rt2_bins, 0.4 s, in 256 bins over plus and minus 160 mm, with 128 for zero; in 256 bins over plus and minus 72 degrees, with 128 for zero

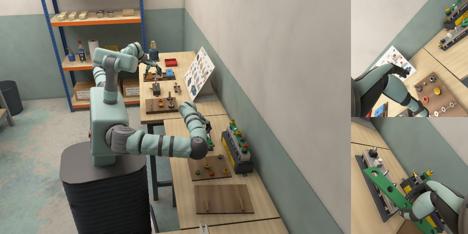R 515 -54 118, 0 0 -100, 100 9 0, 23, tips 13 21 104, 18 56 105, 3 56 105. L 352 423 265, 0 0 -100, -100 0 0, 81, tips 13 10 103, 18 -89 104, 3 -90 105. Base. Camera 57 -1152 1002, 22 80 -55, 96 -28 -1

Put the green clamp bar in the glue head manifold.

0 159 189 136 128 129 102 230 128 128 128 128 128 128 128 128 128 128 128 128 128 128 128 0 128 128 128 128 128 128 128 128 128 128 128 128
